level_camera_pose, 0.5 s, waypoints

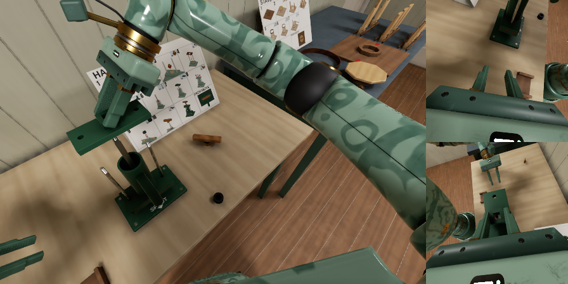R -193 239 249, -52 71 -47, -67 0 74, 30. L -392 465 68, 48 71 52, 74 0 -67, 36. Base. Head -12 52. Camera 584, 0 79 62, 100 0 0
R452560312448571453433500574030 L402616267548571552574500433036 B500500500 E500500

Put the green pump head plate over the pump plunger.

R451563310447571453433500574000
